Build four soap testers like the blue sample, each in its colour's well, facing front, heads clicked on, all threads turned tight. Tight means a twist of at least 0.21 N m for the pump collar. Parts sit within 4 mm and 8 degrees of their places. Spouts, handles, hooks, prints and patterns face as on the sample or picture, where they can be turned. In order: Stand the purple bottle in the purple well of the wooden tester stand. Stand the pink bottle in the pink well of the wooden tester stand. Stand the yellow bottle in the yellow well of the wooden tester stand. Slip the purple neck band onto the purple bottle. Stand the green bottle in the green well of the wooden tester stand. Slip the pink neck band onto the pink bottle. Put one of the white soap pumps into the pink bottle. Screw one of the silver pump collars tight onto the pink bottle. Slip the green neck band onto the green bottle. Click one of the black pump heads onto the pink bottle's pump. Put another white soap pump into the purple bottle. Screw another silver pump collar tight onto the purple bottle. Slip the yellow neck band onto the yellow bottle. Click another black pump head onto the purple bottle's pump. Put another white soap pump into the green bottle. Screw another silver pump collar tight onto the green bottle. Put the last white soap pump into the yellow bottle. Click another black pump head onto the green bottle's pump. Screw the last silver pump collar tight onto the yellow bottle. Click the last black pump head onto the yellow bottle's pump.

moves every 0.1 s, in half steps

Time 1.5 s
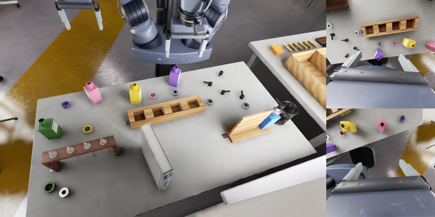C556 R432602407500600500400500494110e440540484 L526606378500600500400500494110e571539441

R501498503500500500460 L501498503500500500460
R502504492500496500460 L501504512500502500460
R501516476500492500460 L502514526500504500460
R497534449500480500500 L501530550500510500467
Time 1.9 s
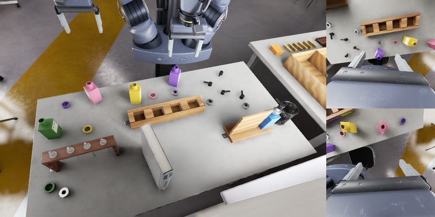C556 R432604404500600501400500491110e441539481 L526608380500600500400500495088e572539443

R493550422500466500500 L499546576500518500500
R493566409497454501473 L499560589500524500500
R493580409497446501500 L500574592500528500500
R493594422497444501500 L499586578500528500500
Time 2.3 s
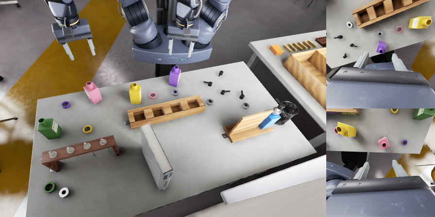C556 R430618385500600501409501460069e448536458 L526621398500600500401500512069e577536450

R494606441497446501500 L499596555500528500500
R497602462497454501500 L500592536500522500500
R499580484500468500500 L502570519502514501500
R502550496500482500500 L502542510501508503500
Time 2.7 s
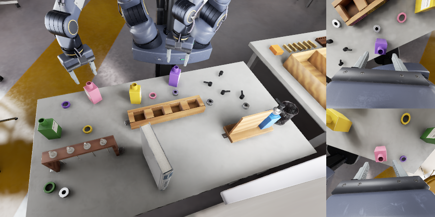C556 R429641376500600501428501431069e450541441 L525641406500600500404500529069e575537447

R502528501497492501500 L502524505499504502500
R504510502 L501508503
L502502501
R502498501 L502500501500500500500
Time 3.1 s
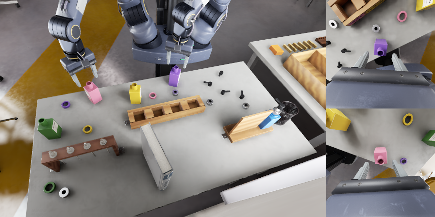C556 R429643376500600500429500430069e449541439 L525643406500600500404500530069e574537446

hold
R501498503
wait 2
L502498501
hold
R503496504 L504496502
hold
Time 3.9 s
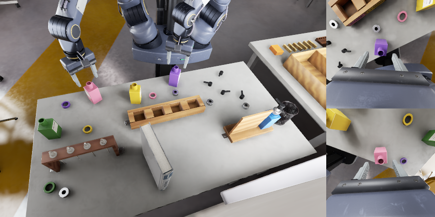C556 R429643376500600500429500430069e449541439 L526643406500600500404500530069e574537446

hold
L501500503
hold
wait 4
L501520503
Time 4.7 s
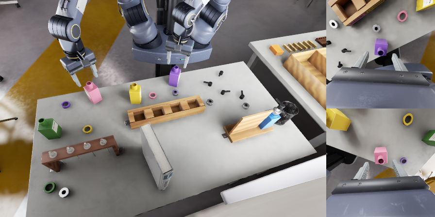C556 R429643376500600500429500430069e449541439 L525643406500600500404500530069e574537446

L499542502500498500500
L500556500500496500500
L502560501
L502546501
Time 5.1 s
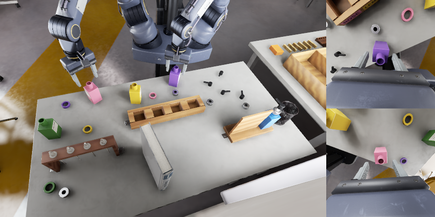C556 R429643376500600500429500430069e449541439 L525656406500600500404500528069e569540440

L501522503
L501508503
hold
L502498501
L502498501500500500473
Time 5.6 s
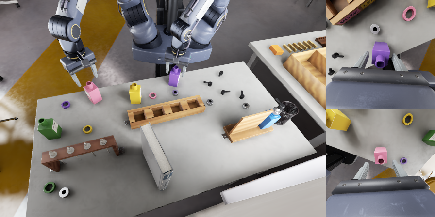C556 R429643376500600500429500430069e449541439 L525658406500600500404500528069e567541438

hold
hold
hold
hold
hold
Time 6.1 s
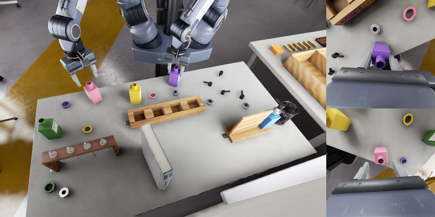C556 R429643376500600500429500430069e449541439 L525658406500600500404500528049e567541438

hold
hold
L502498501499500502493
L502498501499500502504
hold
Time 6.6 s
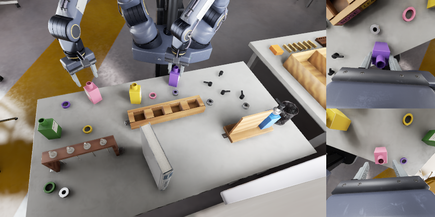C556 R429643376500600500429500430069e449541439 L525658406499600500404499528046e567541438

hold
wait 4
L501490503500498500500
L500480500500492500500
L495460484500470500500
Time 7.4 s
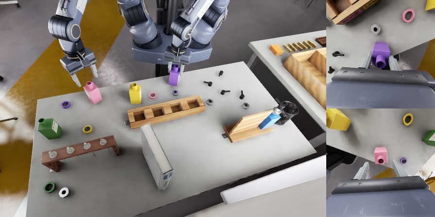C556 R429643376500600500429500430069e449541439 L525655405500600500403500522046e568540440

L488442467500446500500
L480448447500426500500
L474464433500414500500
L470476426500408500500
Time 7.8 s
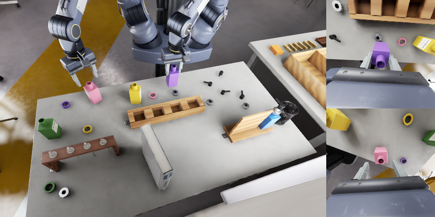C556 R429643376500600500429500430069e449541439 L520645392500600500406500465046e564540441

L472484427500408500500
L473490430498408499500
L473494430498410499500
L471496429497408501500
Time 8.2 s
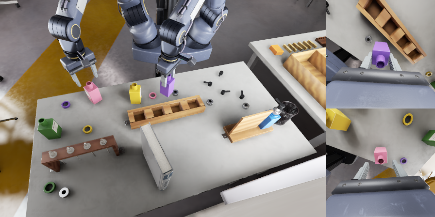C556 R429643376500600500429500430069e449541439 L513643377500600500450501414046e552546435

L472496427499410502500
L470498422499410502500
L472500423499416502500
L475502435498434499500
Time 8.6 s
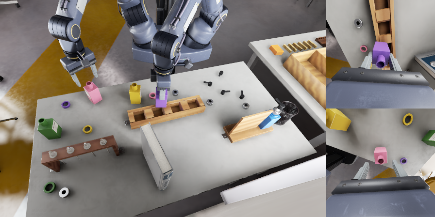C556 R429643376500600500429500430069e449541439 L508643362500600500505501400046e540556428

L482504452498454499500
L489506472497474501500
L497504485499486502500
L500502496
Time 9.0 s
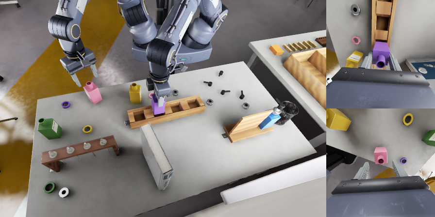C556 R429643376500600500429500430069e449541439 L504645354500600500530500404046e536564423

hold
hold
hold
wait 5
R502518501 L505502503
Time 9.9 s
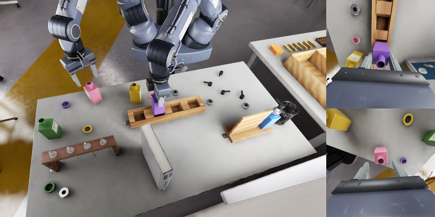C556 R429643376500600500429500430069e449541439 L504645354500600500529500404046e536564423

R503540499 L509508505
R503556499 L507510504
R502558501 L505510503
R501544503 L503514504
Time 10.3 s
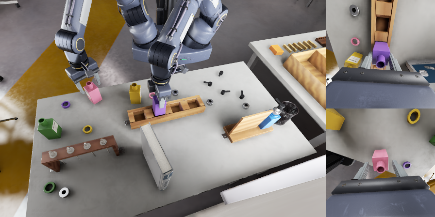C556 R429655376500600500429500430069e449544433 L506648354500600500529500404046e536564422

R501524503500500500473 L501518503
L501524503
R502500501 L504530502
L504524502
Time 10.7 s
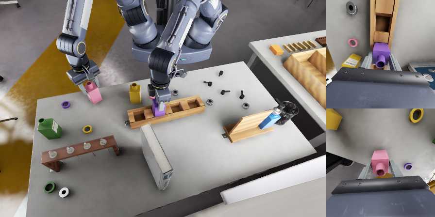C556 R429658376500600500429500430046e449546431 L505653354499600500529500404046e536565421

L504516502
L504510502
L503506504499500497513
R501496503500500500494
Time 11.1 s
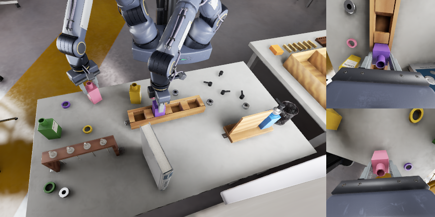C556 R429658376500600500429500430046e449546431 L505655354500600500530500405046e535566421

hold
L504500502500502500500
R504498502
L501498503500500500500
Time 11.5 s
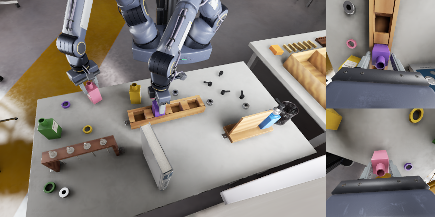C556 R429658376500600500429500430046e449546431 L506656354500600500529500404059e535566421

hold
hold
L502498501
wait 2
R502490501 L501486503
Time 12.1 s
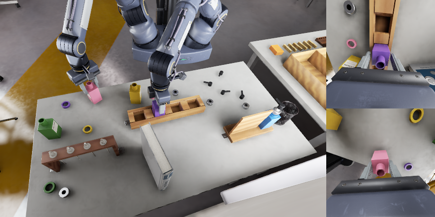C556 R429657376500600501429501430046e449546431 L505655354500600500529500404059e535567421

R502476501499504502500 L501470503
R505442503499514502500 L503444504
R513410502500524500500 L508424506500502500500
R530390499500534500500 L529412522500512500500
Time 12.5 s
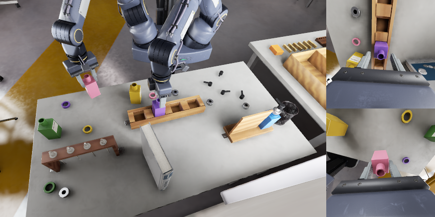C556 R431643376500600500420500439046e450542437 L506642355500600500527500404059e537562423

R550386499500542500500 L556410540500522500500
R578404497500546500500 L583434558500528500500
R599428494500550500500 L597462570500532500500
R616458492500554500500 L604482573500536500500
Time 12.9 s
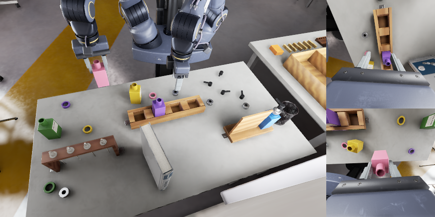C556 R446626375499600500406499466046e454537447 L522631366500600499509499400059e550547435

R628480491500558500500 L607490577500538500500
R632496493501560498500e551496483 L605496576501538498500
R630502492499560497500 L605496576501540498500
R630502492498562499500 L605496576501540498500
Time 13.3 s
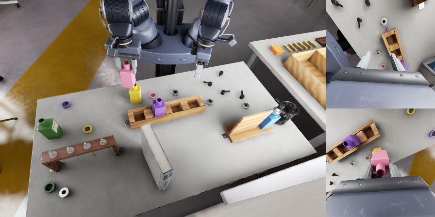C556 R477624372500600500401500516046e464536445 L547629384500600499476499403059e570536449

R630502492498562499500 L605494576500540500500
R632502491500562500500 L607496577503540499500
R631502490500562500500 L607496577503538499500
R628502491498560499500 L606498574501534498500
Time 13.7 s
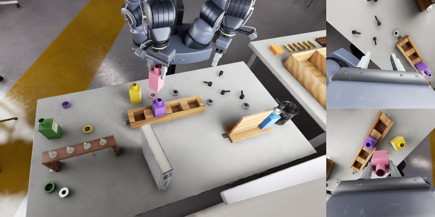C556 R502625370499600501416499554046e480538440 L567629399499600500452499413059e590534465

R627504493499558497500 L602498572501530498500
R630508492499556497500 L584502561501522498500
R625518492498552499500e598536485 L560504544501514498500
R615540491498548499500 L536506527501508498500
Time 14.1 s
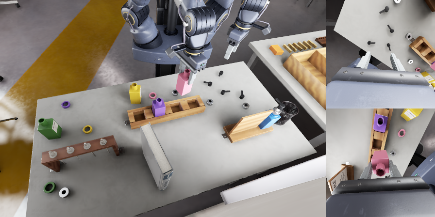C556 R534628368499600500448500586046e500544436 L586630412499600500436499423059e603537480

R596560493500542500500 L518506514
R565570495501534498500 L506504505
R532566498499524497500 L499500502500500500500
R509546500499514497500
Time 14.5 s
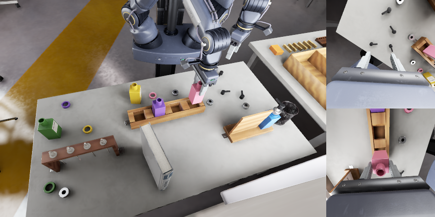C556 R546643367500600500469499595046e514553432 L588631413500600500436500424059e604537482

R499526502498506499500
hold
R499500502500502500500 L499498502
hold
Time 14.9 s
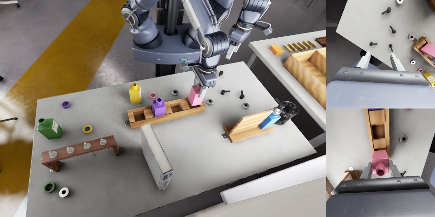C556 R547645367500600500471500596046e515554431 L588630413500600500436500423059e604537482

R497498501
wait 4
R496498503 L496498503
R495498502 L495498502
hold
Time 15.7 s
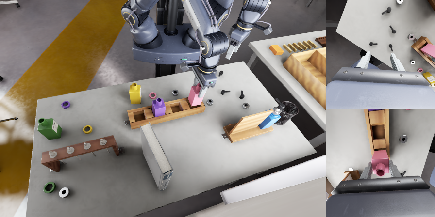C556 R546645367500600500471500596046e515554431 L588630413500600500436500423059e605537482

hold
hold
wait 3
R497508501
R497518501
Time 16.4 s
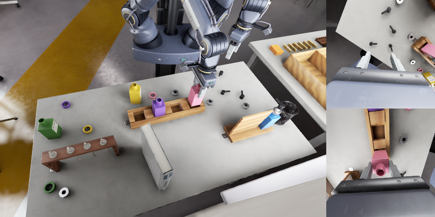C556 R546646367500600500471500596046e515554431 L588630413500600500436500423059e604537482

R496522503
R498520504
R499524502
R497528501
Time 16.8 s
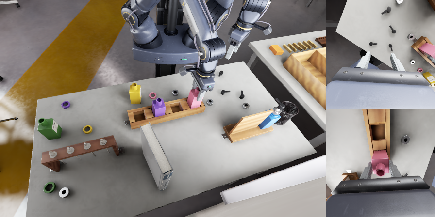C556 R546651367500600500471500596046e516556430 L588630413500600500436500423059e604537482

R497524501
R497516501
R498510504
R499504502500498500513
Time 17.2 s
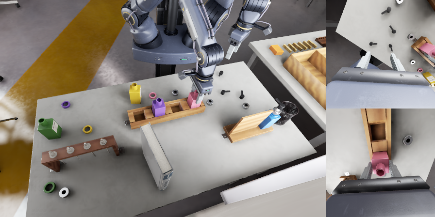C556 R546655367500600500471500596046e517557429 L588630413500600500436500423059e604537482

R499502502
R499502502500500500500
hold
hold
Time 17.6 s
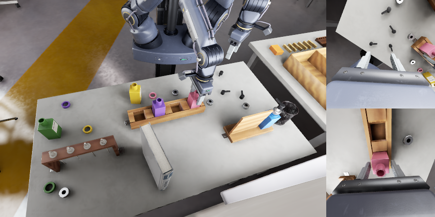C556 R546656367500600500471500596059e517558428 L588630413500600500436500423059e604537482

R497496501
hold
hold
hold
R499486502
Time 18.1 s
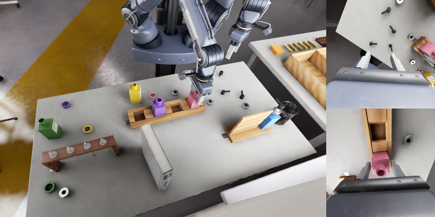C556 R546656367500600500471500596059e517558428 L588630413500600500436500423059e604537482

R498470504500500500491
R496446503
R490426502 L495498502500502500510
R457426501500496500500 L481500497
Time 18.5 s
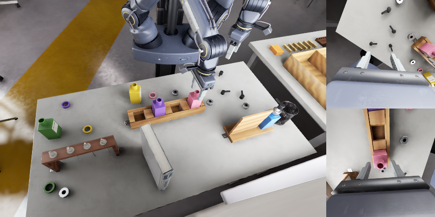C556 R545645367500600500471500596055e514554431 L588630413500600500435500424059e604537482

R419440501500492500500 L460500491500506500500
R390468500500490500500 L428500479498512499500
R378492501500490500500 L402502468498518499500
R374506501500490500500 L388504463500522500500
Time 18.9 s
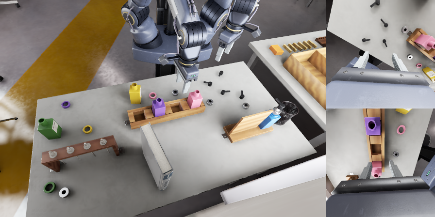C556 R524637367500600500464500593050e501545434 L574631408500600500429500429069e598535473

R371510502500488500500 L382504462500526500500
R374512501500486500500 L381504464500528500500
R377512500500486500500 L383502465500528500500
R376512502499486502500e446494495 L384502463499530502500e419506443
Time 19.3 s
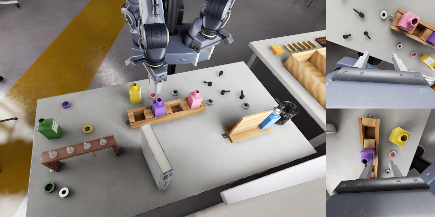C556 R497640366501600500455500589050e486541433 L548632400501600500416501445069e582534458

R374512501499486502500 L382504462499532502500
R376512502500486500500 L384504463499532502500
R376512502502486501500 L385504462499532502500
R374512501501486503500 L382502462499532502500
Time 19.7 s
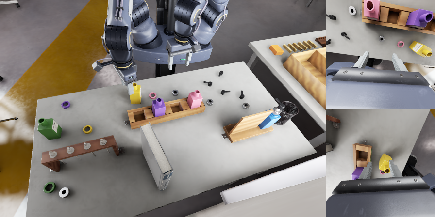C556 R469643366500600500446500584050e473541432 L522633391500600500406500467069e564538446

R379512499499486502500 L388502463500530500500
R378512501500486500500 L386504464500528500500
R374512501500486500500 L384508463499528502500
R376512502499486502500 L387514462499526502500
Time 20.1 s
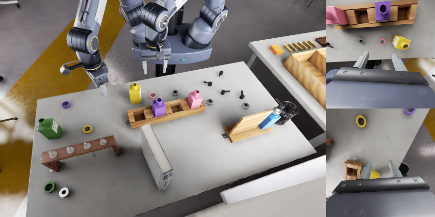C556 R445646366501600500438500579050e461544428 L500634384501600501401501486069e547547436

R378512501499486502500 L397522465499522502500
R378514501499486502500 L421530475499516502500
R383520501500488500500 L452532484497510501500
R387534501500488500500 L477524493497506501500
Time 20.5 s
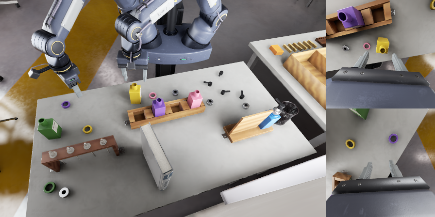C556 R418649366500600500430500572050e450550423 L480640377501600501400501501069e534560428

R396550501499490502500 L492516498499504502500
R427558503499492502500
R459556501
R484538501499498502500
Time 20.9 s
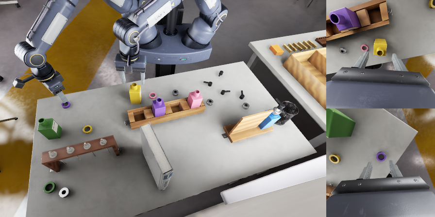C556 R398661366500600500426500567050e440561416 L477643376500600500400500503069e533561428

R497522501499498502500
hold
L502500501
hold
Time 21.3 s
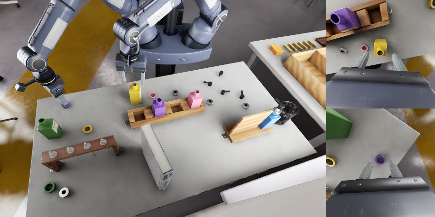C556 R397665366500600500425500566050e440562415 L478643376500600500400500503069e533561428

R501498503
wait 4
R504498502 L504498502
R506496501 L505498503
L505498503
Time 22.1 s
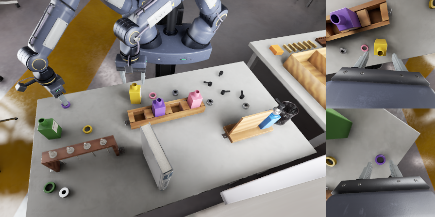C556 R397665366500600500425500566050e440562415 L478643376500600500400500503069e533561427

hold
R501498503
hold
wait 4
L502518501
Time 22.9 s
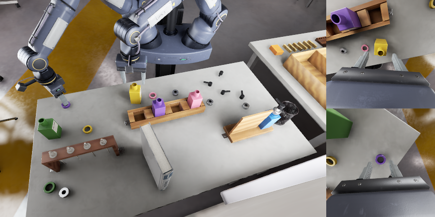C556 R397665366500600500425500566050e440562415 L478643376500600500400500503069e533561428

L502540501500498500500
L504556502
L502558501
L501544503
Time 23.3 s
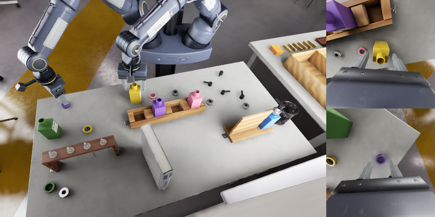C556 R397665366500600500425500566050e440562415 L478655376500600500400500503069e531565425

L501524503
L504506502
L504500502
hold
L501498503500500500473
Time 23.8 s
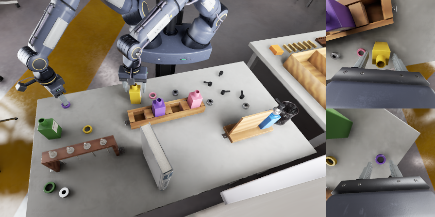C556 R397665366500600500425500566050e440562415 L478658376500600500400500502069e531566425

hold
hold
L502498501
hold
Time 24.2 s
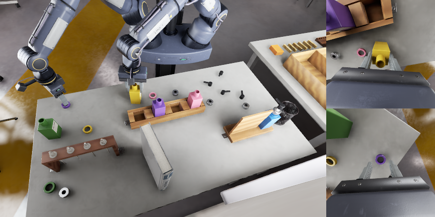C556 R397665366500600500425500566050e440562415 L478657376500600500400500502046e531566425

hold
L502498501499500502494
hold
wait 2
L503492504
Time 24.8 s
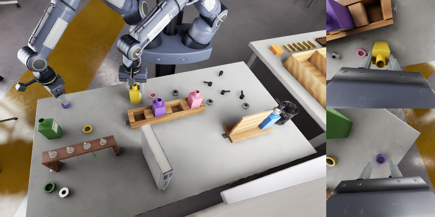C556 R397665366500600500425500566050e440562415 L478657376500600500400500502046e531566425

L503478504500496500500
L506446501500480500500
L514418498500460500500
L531400491500442500500
